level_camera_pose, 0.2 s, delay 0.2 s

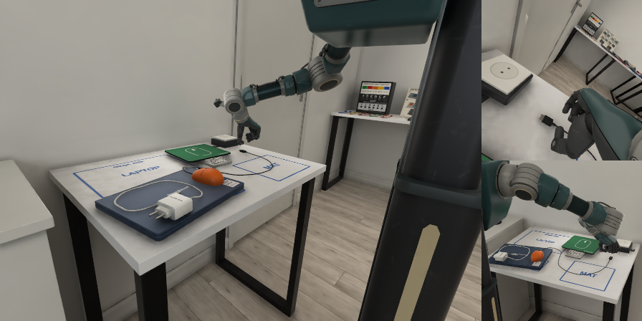R 33 237 991, -1 99 12, 65 -9 75, 15, tips 17 26 106, 17 68 108, 6 44 74, -10 40 66, -22 39 60. Base. Camera 1027, 1 30 95, 100 -5 0
R508559498499599512565491575015t500500500i500500500m500500500r500500500l500500500 B500500500

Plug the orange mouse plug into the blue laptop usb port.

R508569502504600504565494576015
